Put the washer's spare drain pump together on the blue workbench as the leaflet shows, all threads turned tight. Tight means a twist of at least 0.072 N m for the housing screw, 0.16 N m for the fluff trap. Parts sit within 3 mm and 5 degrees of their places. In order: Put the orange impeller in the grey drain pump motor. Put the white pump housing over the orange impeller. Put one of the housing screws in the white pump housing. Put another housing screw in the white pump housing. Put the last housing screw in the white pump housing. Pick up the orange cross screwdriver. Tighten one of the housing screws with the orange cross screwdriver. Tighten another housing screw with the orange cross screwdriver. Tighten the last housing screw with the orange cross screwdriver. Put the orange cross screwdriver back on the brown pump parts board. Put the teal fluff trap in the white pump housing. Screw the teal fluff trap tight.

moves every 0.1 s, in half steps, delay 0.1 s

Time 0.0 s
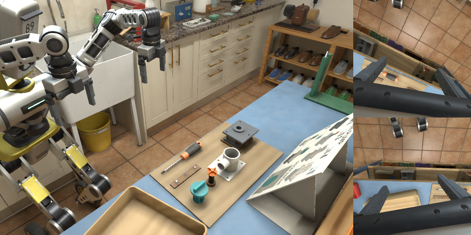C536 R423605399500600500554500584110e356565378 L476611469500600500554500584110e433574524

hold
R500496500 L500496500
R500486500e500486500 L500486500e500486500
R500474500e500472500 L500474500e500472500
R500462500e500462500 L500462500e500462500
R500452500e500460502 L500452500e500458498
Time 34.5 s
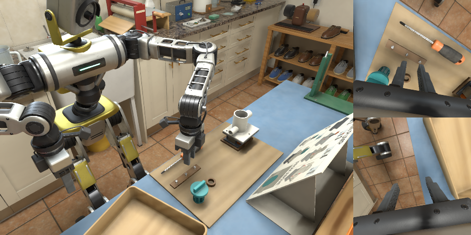C536 R421634359500600500567500425059e350567350 L505653394500600500555500583026e525589465

L450530457500536500500e472512451
Re502500499 L468524473500522500500e483506466
L483516486498512501500
hold
hold
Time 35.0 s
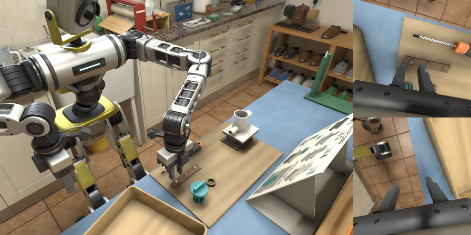C536 R421635359500600500567500425059e350568350 L496660385500600500574500567025e518592453

R500500500
hold
L500502500
L500506500
L500514500
L500524500
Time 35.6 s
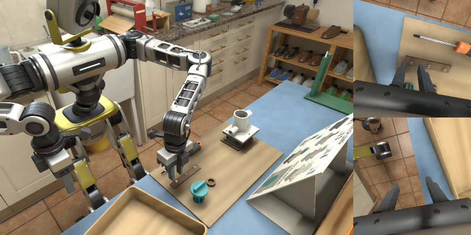C536 R421634359500600500567500425059e350568350 L496660385500600500574500568025e518593453

L500532500
L500528500
L500522500
L500512500
hold
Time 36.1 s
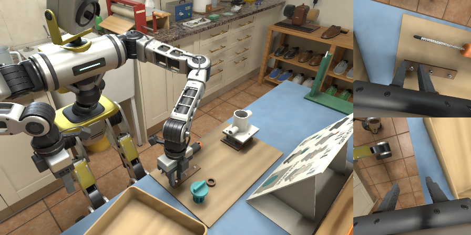C536 R421635359500600500567500425059e350568350 L496667385500600500574500568025e518597452

hold
L500500500500500500474
hold
hold
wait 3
L500488500
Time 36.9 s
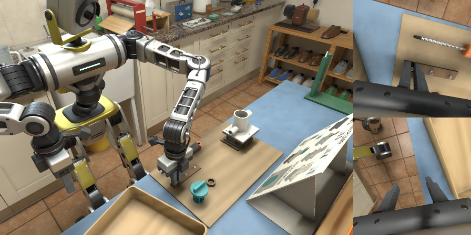C536 R421634359500600500567500425059e350568350 L496667385500600500574500568008e518597452

L503476501
L512464512500498500500
L525456526502496499500
L544456544500494500500
Re500502500 L559460559500492500500e535472568
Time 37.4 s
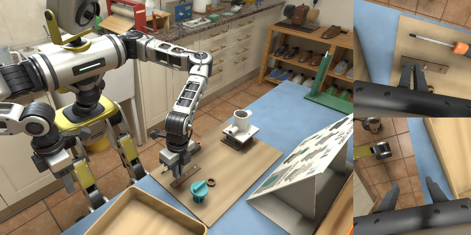C536 R421635359500600500567500425059e350568350 L499659389500600500572500569008e522592459

L569470572500490500500e535472579
L574474577502488499500
L576476578503488501500
L576476578501488502500
L578476577500488500500
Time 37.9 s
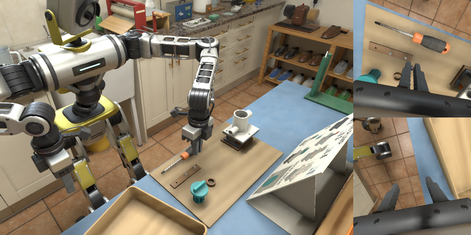C536 R421635359500600500567500425059e350568350 L519651409500600500565500576008e529587482

L576478578502488499500
L576478578502488499500
L575478576500488500500e497490571
L567484567500490500500e495488557
L552492553500492500500
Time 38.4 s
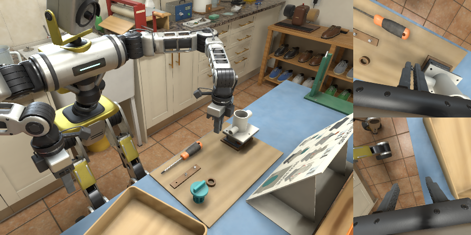C536 R421634359500600500567500425059e350568350 L539645429500600500556500583008e530585502

L532500534
L518502516502498499500
L507502506
hold
hold
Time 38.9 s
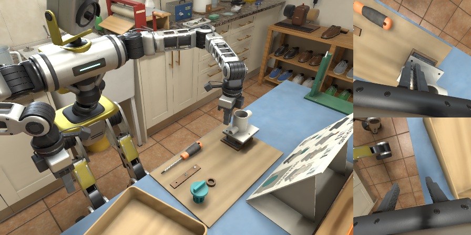C536 R421634359500600500567500425059e350568350 L546645436500600501554500584008e529585505

L500508500
L500516500
L500524500
L500528500
L500528500498500501500
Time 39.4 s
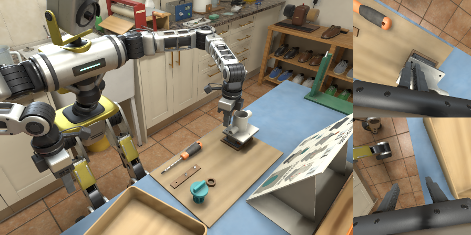C536 R421634359500600500567500425059e350568350 L546648436500600501554500584008e529587505

L500524500
L500518500
L500512500
hold
hold
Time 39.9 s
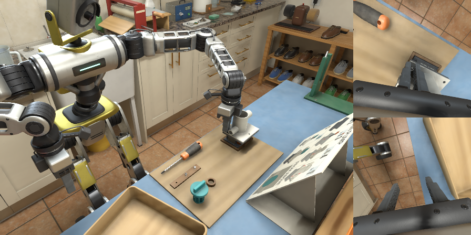C536 R421635359500600500567500425059e350568350 L546653436499600500554500584008e529588505

hold
L500498500500500500510
L500498500500500500506
hold
hold
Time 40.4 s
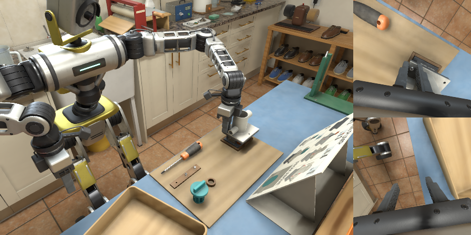C536 R421634359500600500567500425059e350568350 L546654436499600500554501584014e529588505

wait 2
L500492500
L497480497
L488470488499502498500
L477468473499504498512
L460482454502508499500
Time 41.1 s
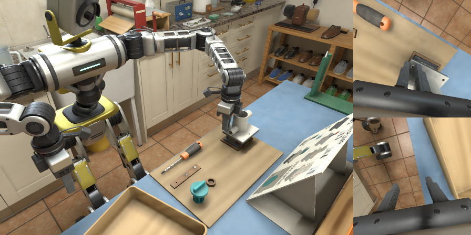C536 R421634359500600500567500425059e350568350 L544650435500600499554501584014e529587505

L444500437500510500500
L432514425500512500500e504498430
L426520421500514500500e501502419
L424524418500514500500e496504417
L425526420500514500500
